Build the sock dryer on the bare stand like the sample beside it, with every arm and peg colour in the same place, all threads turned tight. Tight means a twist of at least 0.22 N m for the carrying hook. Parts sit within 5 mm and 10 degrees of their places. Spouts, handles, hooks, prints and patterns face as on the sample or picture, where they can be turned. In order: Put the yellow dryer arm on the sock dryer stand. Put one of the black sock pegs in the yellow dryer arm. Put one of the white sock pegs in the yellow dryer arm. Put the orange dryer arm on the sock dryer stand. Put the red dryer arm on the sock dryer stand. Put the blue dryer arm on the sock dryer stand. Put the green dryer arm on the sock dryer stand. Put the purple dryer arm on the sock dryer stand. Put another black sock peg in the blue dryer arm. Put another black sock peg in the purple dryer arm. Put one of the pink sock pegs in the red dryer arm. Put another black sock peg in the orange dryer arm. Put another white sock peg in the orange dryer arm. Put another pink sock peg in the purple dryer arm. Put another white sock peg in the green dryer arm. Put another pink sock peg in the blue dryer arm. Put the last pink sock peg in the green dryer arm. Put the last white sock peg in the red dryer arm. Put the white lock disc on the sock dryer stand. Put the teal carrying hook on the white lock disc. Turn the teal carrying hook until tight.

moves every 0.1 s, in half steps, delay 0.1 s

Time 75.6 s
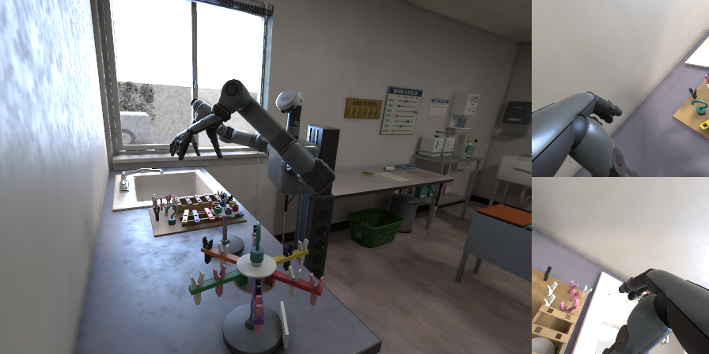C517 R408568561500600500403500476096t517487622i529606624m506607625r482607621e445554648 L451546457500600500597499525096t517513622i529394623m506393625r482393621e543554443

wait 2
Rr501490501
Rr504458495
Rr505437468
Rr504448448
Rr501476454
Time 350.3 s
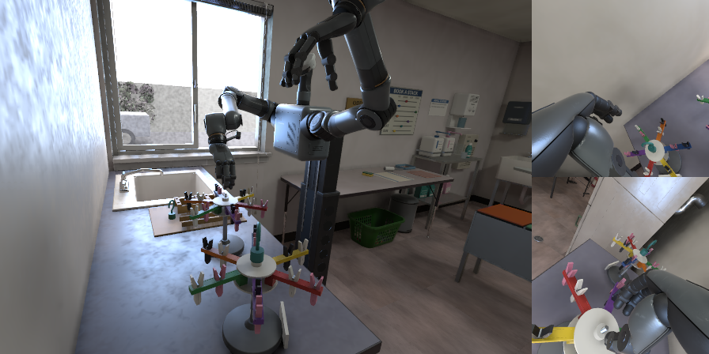C517 R470571465500600498539498408034t517521623i526572625m506572625r487540566e460500573 L524491396501600500590499544096t517513622i529394623m506393625r482393621e586504456

Re500514504 L500526500e500526500
Re502518504 L501530502e500530500
Re502520504 L501532502e500534500
Re503522505 L501536502e500538500
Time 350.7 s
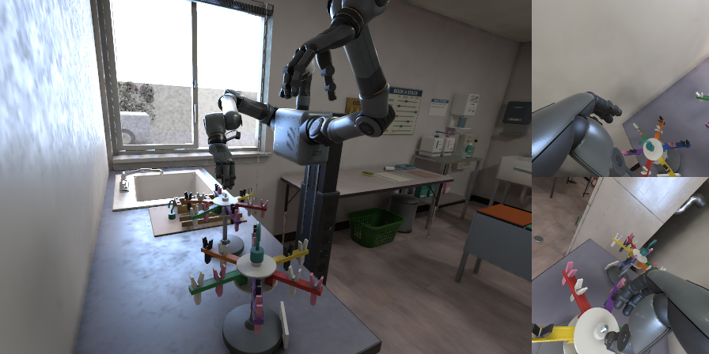C517 R469571465500600498539498408034t517521623i526572625m506572625r487540566e460503574 L524497396501600500590499544096t517513622i529394623m506393625r482393621e586510456

R500498500e505522504 L500540500e500540500
Re505524504 L498542501e500542500
Re505526504 L500540500e500542500
Re504526503 L501540502e500540500
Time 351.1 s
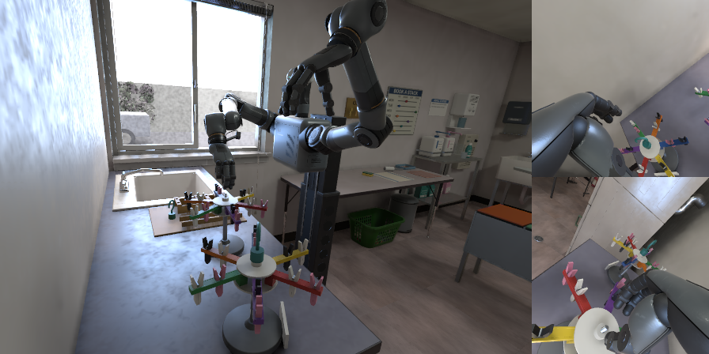C517 R470571465500600498539498408034t517521623i526572625m506572625r487540566e460509575 L524506396501600500590499544096t517513622i529394623m506393625r482393621e586519456

Re504526503 L501538502e501538502
Re504524503 L501534502e500534500
R501502502e504522503 L501530502e500530500
Re504520500 L498528501e500528500
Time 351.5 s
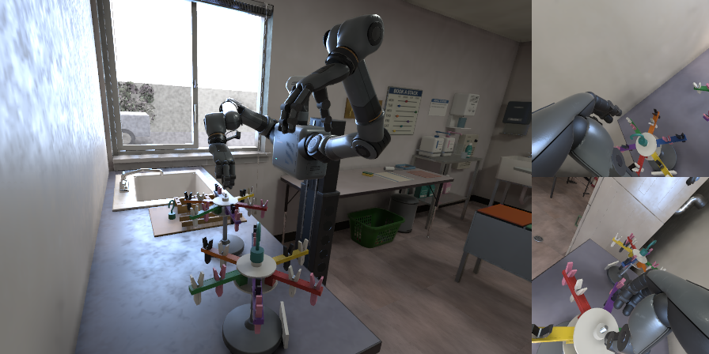C517 R469571465500600498539498408034t517521623i526572625m506572625r487540566e461514575 L525514396501600500590499544096t517513622i529394623m506393625r482393621e586527456

Re504516500 L500522500e500522500
L500516500e500516500
R500500500 L501510502e500512500
hold
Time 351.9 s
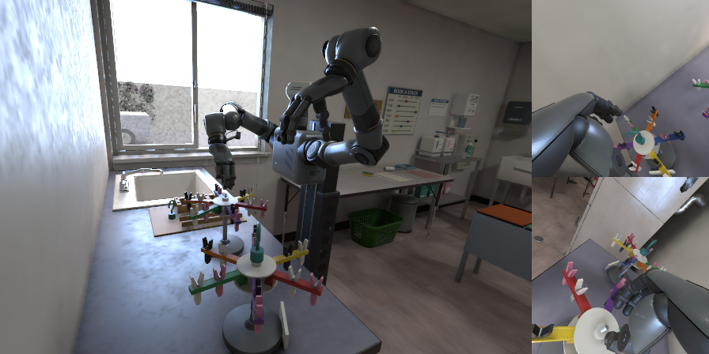C517 R469571465500600498539498408034t517521623i526572625m506572625r487540566e462518576 L524520396501600501590499544096t517513622i529394623m506393625r482393621e586532456

hold
hold
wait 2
Rt500497501i500504501m500501500r500500501
Rt499487502i501515502m500509501r500499512
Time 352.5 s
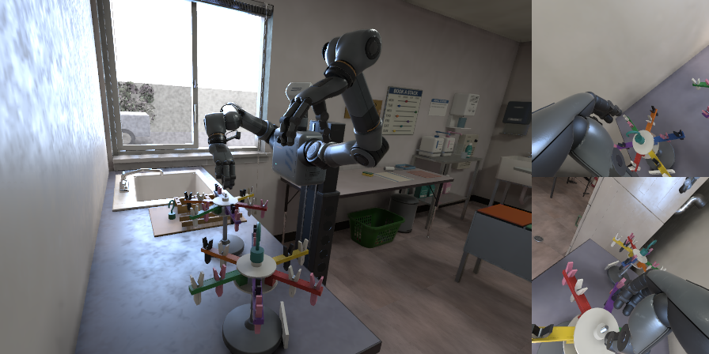C517 R469571465500600498539498408034t517521623i526572625m506572625r487540566e462518575 L525520396501600500590499544096t517513622i529394623m506393625r482393621e586533456

Rt500476501i502526501m500522502r500508535
Rt500471498i503527498m500525501r497541552
Rt501478497m500524499r496559542
Rt500488497i501509497m500516498r496553519
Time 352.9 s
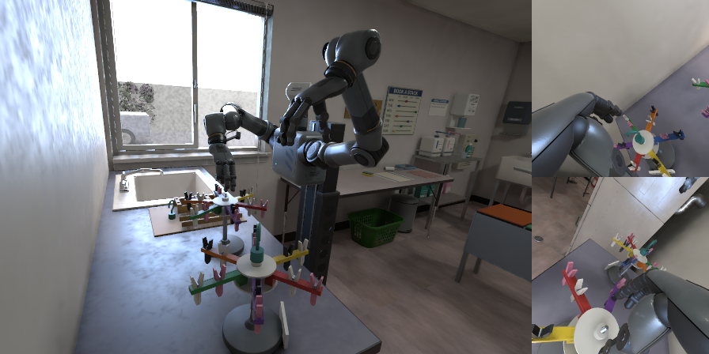C517 R469571465500600498539498408079t517499625i528597626m506592627r487548603e462518575 L525520396501600500590499544096t517513622i529394623m506393625r482393621e586533456

Rr497532501 L500500500
Rm500503499r499515498
R498498501500502500500t500502500i499495501m500498499r500502498
R492486506500512500500t500507502i499488502m500492500r501492499
